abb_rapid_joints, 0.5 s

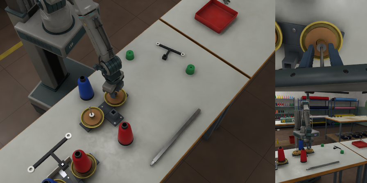R joints 26 39 3 112 -3 30 -21, 494 -190 71, 0 1 -100, 1 100 1, 31. Torso joints 537. Base. Camera 911 -770 1264, -23 46 -86, 89 46 0
MoveAbsJ [26.1,38.8,2.8,111.5,-2.5,29.7,-21.3], vmax, fine, tool0;
g_MoveTo 30.6;
Set_torso [536.7];
Set_base [0.0,0.0,0.0];

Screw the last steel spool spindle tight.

MoveAbsJ [38.6,40.3,18.8,111.6,-22.8,31.7,-69.7], vmax, fine, tool0;
